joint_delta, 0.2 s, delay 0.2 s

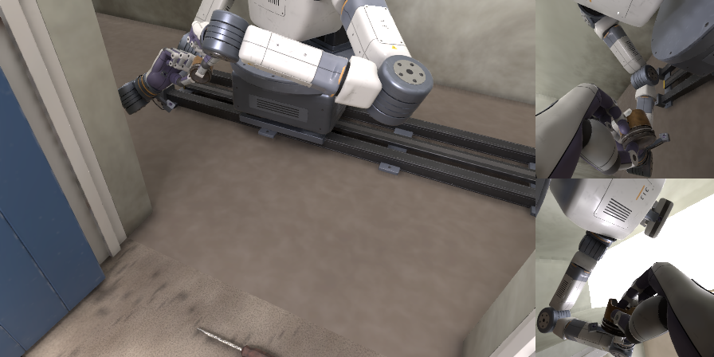R joints 33 0 -36 66 145 -102 -136, 401 102 336, -31 93 20, -64 -36 68, 0, tips 20 35 122, 17 52 122, 6 45 63, -10 43 56, -22 41 51. L joints 48 63 -43 118 130 -67 -93, 404 130 362, 24 -56 -79, 60 73 -34, 8, tips 15 -21 119, 21 -42 103, 6 -45 63, -10 -43 56, -22 -42 51. Torso joints 13. Base. Camera 744 891 746, -42 -61 -67, -82 57 1

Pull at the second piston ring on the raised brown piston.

R500501501497500499499500t501532483i506475484m500499501r500500500l500500500 L481487508479538485468492t503473489i503512489m500500500r500500500l500500500 B500500500
